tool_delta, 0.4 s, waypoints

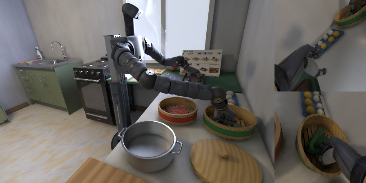R 400 491 616, -10 99 -4, 90 11 43, 11, tips 15 34 124, 21 60 125, 4 61 125, -12 60 121, -27 62 109. L 438 417 1079, 16 98 -13, -75 20 63, 50, tips 15 -14 124, 21 -79 125, 4 -80 125, -13 -80 122, -28 -82 110. Base. Camera 521, -3 39 92, 100 8 0

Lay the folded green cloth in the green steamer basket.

R500503473500500500522t500488501i500514501m500511501r500511500l500512500 L500500500500500500501t500500500i500500500m500500500r500500500l500500500
